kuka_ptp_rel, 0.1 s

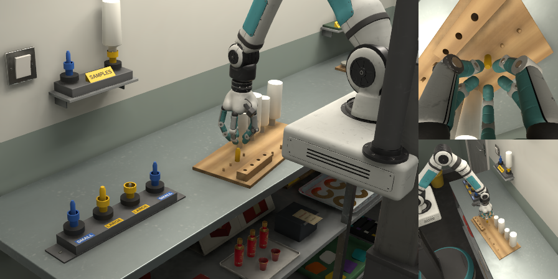R joints 12 37 117 0 26 -12, 503 -91 92, -1 0 -100, 100 0 -1, 31, tips 0 -23 147, 22 -7 147, 14 19 147, -14 19 147, -22 -7 146. Torso joints 820. Base. Camera -489 1265 865, 57 -70 -42, -76 -64 4

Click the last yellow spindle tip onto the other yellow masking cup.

PTP_REL {A1 0.05, A2 0.32, A3 -0.07, A4 0.00, A5 -0.26, A6 -0.05}
GRIP(30.7)
